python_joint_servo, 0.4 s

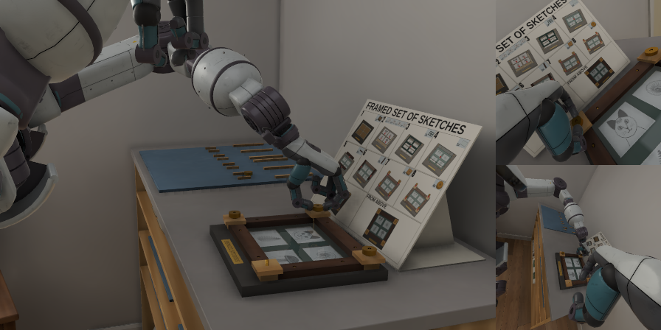R joints 141 98 -45 120 132 -103 -4, 342 -444 384, 0 0 -100, 71 71 0, 16, tips 24 32 133, 26 84 135, 8 55 93. L joints 147 21 -111 106 67 -57 74, 754 -117 42, 2 1 -100, -93 37 -1, 8, tips 24 -38 133, 26 -77 135, 9 -56 78. Torso joints 282. Base. Camera 167 -1109 427, 38 90 -24, 92 -39 0
right.servo_j([2.464, 1.711, -0.788, 2.092, 2.304, -1.799, -0.063])
right.gripper.move(0.016)
right.move_thumb(0.024, 0.032, 0.133)
right.move_index(0.026, 0.084, 0.135)
right.move_middle(0.008, 0.055, 0.093)
left.servo_j([2.562, 0.363, -1.945, 1.843, 1.172, -0.992, 1.290])
left.gripper.move(0.008)
left.move_thumb(0.024, -0.038, 0.133)
left.move_index(0.026, -0.077, 0.135)
left.move_middle(0.009, -0.056, 0.078)
torso.move(0.282)
base.move(0.000, 0.000, 0.000)

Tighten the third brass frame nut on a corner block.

right.servo_j([2.463, 1.710, -0.788, 2.092, 2.303, -1.800, -0.062])
right.move_middle(0.009, 0.055, 0.093)
left.servo_j([2.516, 0.437, -1.926, 1.763, 1.506, -0.696, 0.500])
left.gripper.move(0.000)
left.move_thumb(0.025, -0.044, 0.130)
left.move_index(0.028, -0.070, 0.133)
